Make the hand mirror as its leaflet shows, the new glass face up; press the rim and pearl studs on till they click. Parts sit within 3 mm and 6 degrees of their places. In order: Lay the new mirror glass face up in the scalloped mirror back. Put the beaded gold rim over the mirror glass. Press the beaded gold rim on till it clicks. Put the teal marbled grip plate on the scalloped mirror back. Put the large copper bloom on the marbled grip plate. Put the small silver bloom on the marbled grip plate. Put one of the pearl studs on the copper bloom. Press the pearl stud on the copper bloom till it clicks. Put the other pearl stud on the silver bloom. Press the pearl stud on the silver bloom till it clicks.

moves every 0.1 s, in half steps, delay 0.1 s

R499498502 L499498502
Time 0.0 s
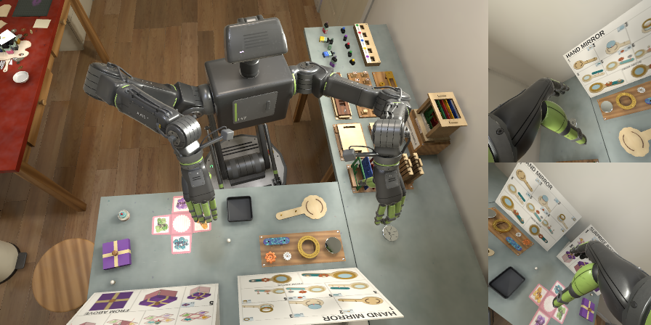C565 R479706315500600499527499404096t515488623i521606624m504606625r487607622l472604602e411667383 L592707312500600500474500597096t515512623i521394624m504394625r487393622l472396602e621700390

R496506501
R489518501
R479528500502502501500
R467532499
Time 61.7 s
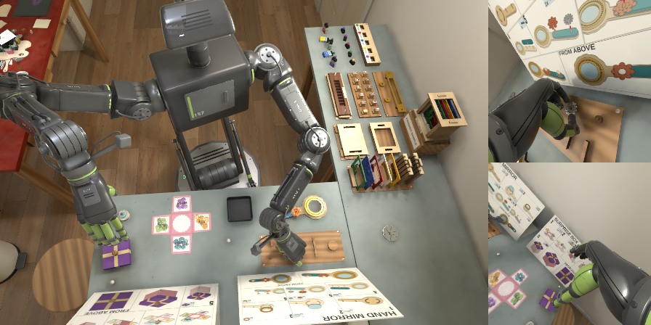C565 R429681295500600500533500405096t515488623i521606624m504606625r487607622l472604602e363655364 L544785287500600500425500566015t517475606i517435607m506456574r490460565l479461559e564726370

Lm500500497r500500497l500500497
Lt500497499m500500497r500500497
Lt500496498i501506498m500500497l500500498
Lm500500497r500500497l501499498
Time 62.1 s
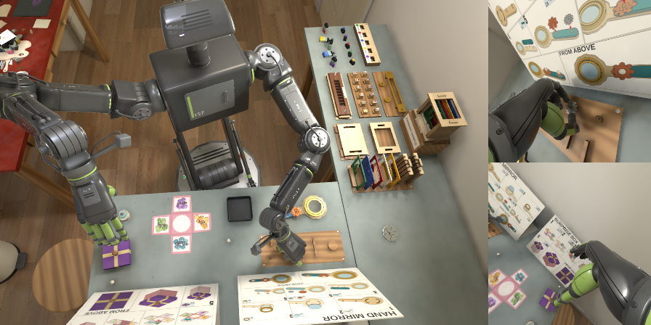C565 R429681295500600500533500405096t515488623i521606624m504606625r487607622l472604602e363655364 L544785287500600500425500566014t518474607i518434608m506456570r490460561l479461556e564726370

hold
Li501505498m500500497r500499497l500499498
hold
Lm500500497l500499498
hold
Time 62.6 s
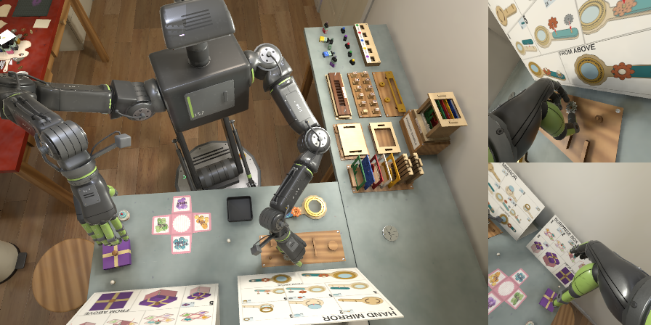C565 R429681295500600500533500405096t515488623i521606624m504606625r487607622l472604602e364655364 L544785287500600500425500566014t518474607i518434608m506456565r490459558l479459553e564726370

Lm500499498r500499499l500499499
L501492502e501490496
L501478502
L503456503498508499500r499499499
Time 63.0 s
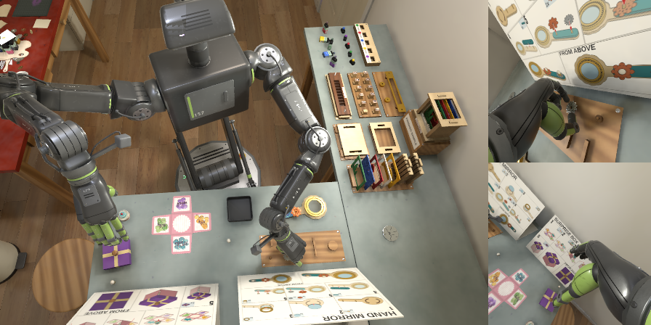C565 R429681295500600500533500405096t515488623i521606624m504606625r487607622l472604602e364655364 L544784287500600501425500566014t518473607i518434608m506455563r490458557l478458551e564725370

L502438509500522500500
L499436525500532500500
L498440543500538500500
L497458562501538502500
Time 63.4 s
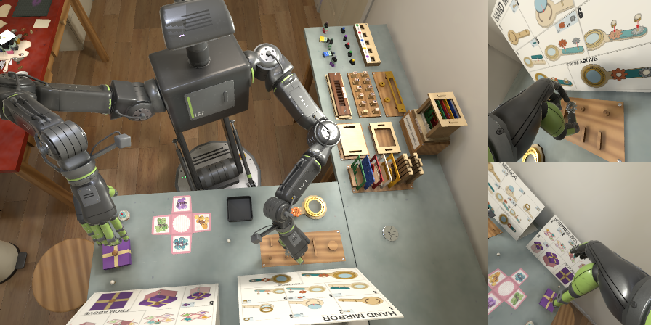C565 R429681295500600500533500405096t515488623i521606624m504606625r487607622l472604602e363655364 L543770292501600500441500581014t518473607i518434608m506455563r490458556l478458551e574719375

L497476570501538502500e560484552
L497490576500538500500
L496496580500538500500
L496504582502538501500
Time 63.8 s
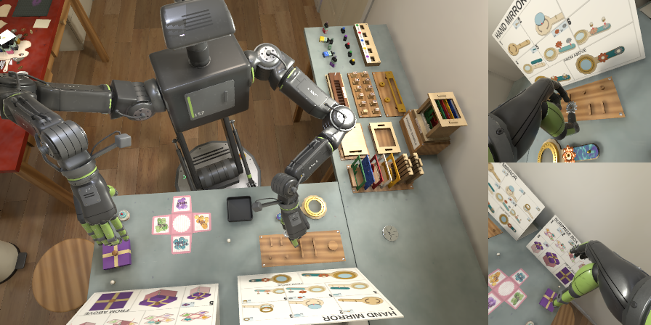C565 R429681295500600500533500405096t515488623i521606624m504606625r487607622l472604602e363655364 L543767305501600499462501593014t518473607i518434608m506455563r490458556l478458551e584717385

L496510580501538502500
L498520568501536502500
L497536553502534501500
L498544537502528501500e515508535
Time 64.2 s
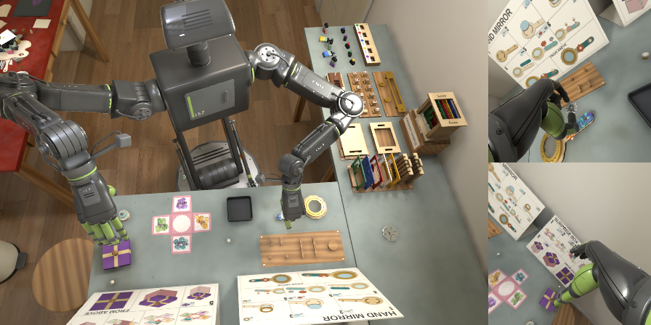C565 R429681295500600500533500405096t515488623i521606624m504606625r487607622l472604602e363655364 L542770321500600500489500599014t518473607i518434608m506455563r490458556l478458551e593717399

L499544518502522501500e509506521
L500534506500514500500
L501524502
L501512502
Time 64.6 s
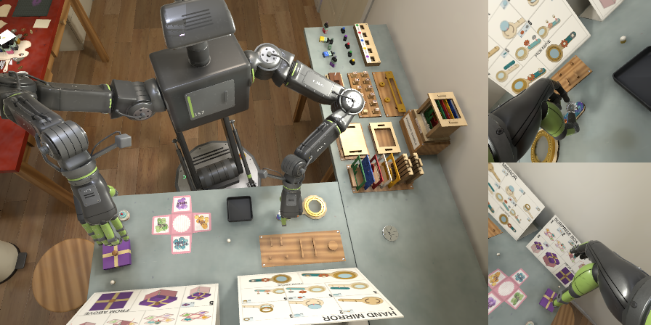C565 R429681295500600500533500405096t515488623i521606624m504606625r487607622l472604602e364654364 L541779324500600500504500600014t518473607i518434608m506455563r490458556l478458551e595719404

L499502502
hold
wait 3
L501500498499498502500
L501500496499496502500
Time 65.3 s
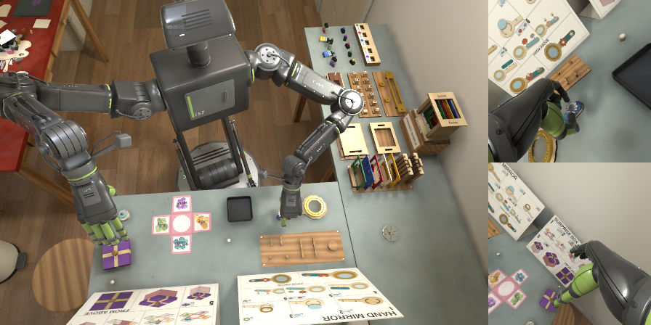C565 R429681295500600500533500405096t515488623i521606624m504606625r487607622l472604602e363655364 L541780324500600500503500600014t518473607i518434608m506455563r490458556l478458551e594720404

L501502496
L500502500
L499502502
hold
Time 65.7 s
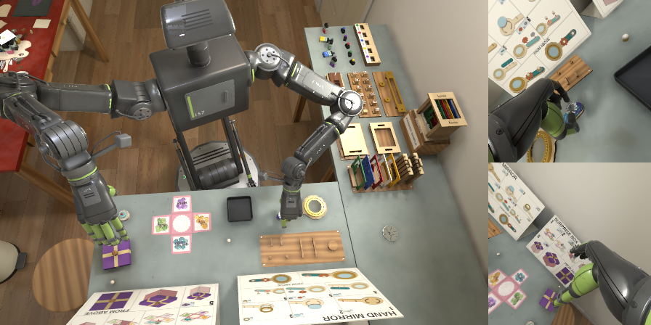C565 R429681295500600500533500405096t515488623i521606624m504606625r487607622l472604602e363655364 L541781323499600500502500600014t518473607i518434608m506455563r490458556l478458551e594721404

hold
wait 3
L501500502500498500500
L501502502
L501504502
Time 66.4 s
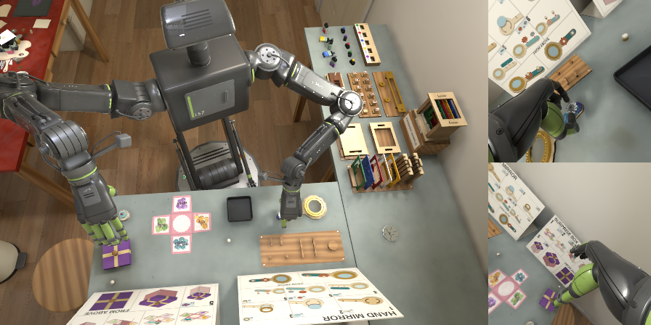C565 R429681295500600500533500405096t515488623i521606624m504606625r487607622l472604602e363655364 L541781323500600500501500600014t518473607i518434608m506455563r490458556l478458551e594721404

L501504502
L501504502t499497499i500506497r500499500
L500504500
L499506502
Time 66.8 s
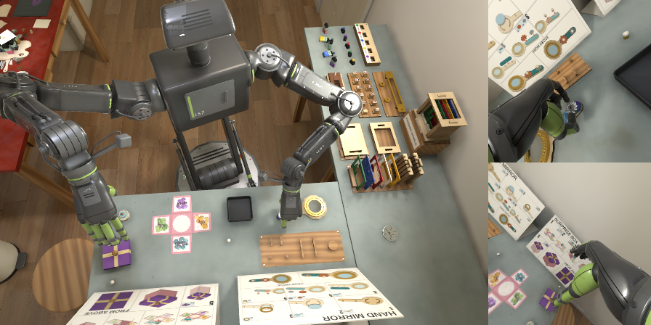C565 R429681295500600500533500405096t515488623i521606624m504606625r487607622l472604602e363655364 L541783323500600500501500600014t517473607i518434608m506455563r490458556l478458551e594722404

L501508502
L501508502
L501506502
hold
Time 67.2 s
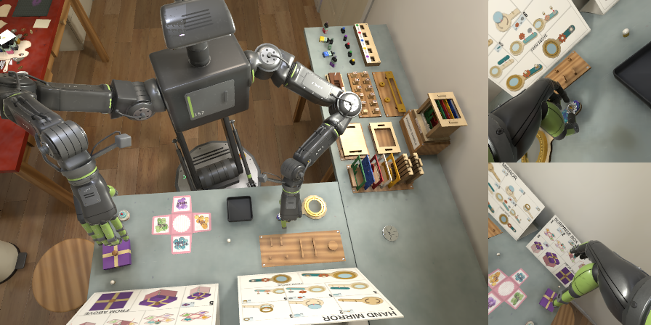C565 R429681295500600500533500405096t515488623i521606624m504606625r487607622l472604602e363655364 L541785323499600500501500600014t517474607i517434608m506455563r490457556l478458551e594723404

hold
Lt500498499i501503499
Lt500500501i500501500
Lt500502500i500498500
Lt499505500i499495500
Lt499506501i499493500m500501503r500501502l500501501
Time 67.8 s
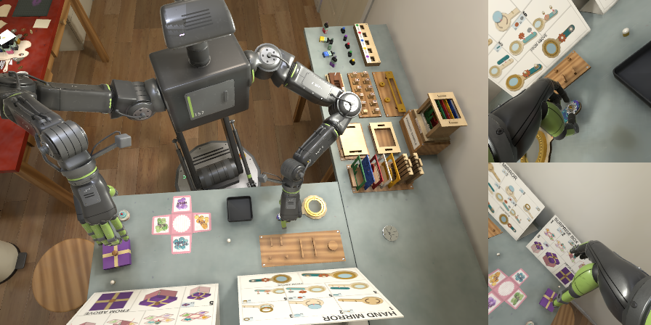C565 R429681295500600500533500405096t515488623i521606624m504606625r487607622l472604602e364654364 L541785323499600500501500600016t517475607i517433607m506455563r490457556l478458551e594723404

Lt500503499m500500506r500500504l501502505
L499496502m500500506r500501504l500501503
Lm500500506r500503504l501502503
Lm500501505r500502504l501502503
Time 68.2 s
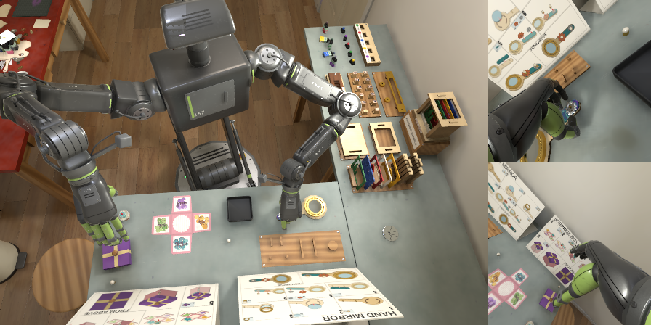C565 R429681295500600500533500405096t515488623i521606624m504606625r487607622l472604602e363654364 L541785323500600500501500600023t516479606i517427607m506456569r490458560l478460555e593723404

Lm500501504r500501505
L499490502r500499503
L499478502r500500502l500500501
L502466501m500500501r500500501l500500501
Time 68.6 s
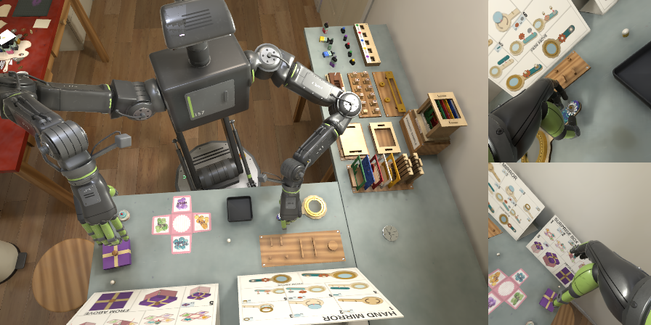C565 R429681295500600500533500405096t515488623i521606624m504606625r487607622l472604602e363654364 L541783323500600500501500600022t517479606i517427607m506457574r490460565l479462558e594722404

L501458502
L499460502l500499501
L499472502
L499482502
